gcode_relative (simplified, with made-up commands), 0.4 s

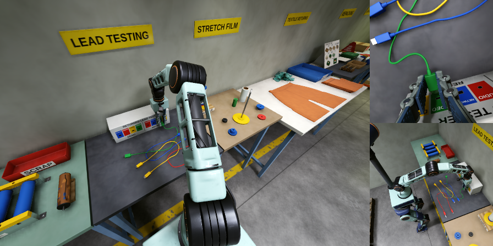R 632 -144 72, 1 1 -100, 5 100 1, 20. Base. Camera -10 90 682, 62 -40 -68, -54 -84 0

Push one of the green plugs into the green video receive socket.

G91 G1 X-0.6 Y2.8 Z-0.1 A-0.4 B0.3 C0.5 S0.0
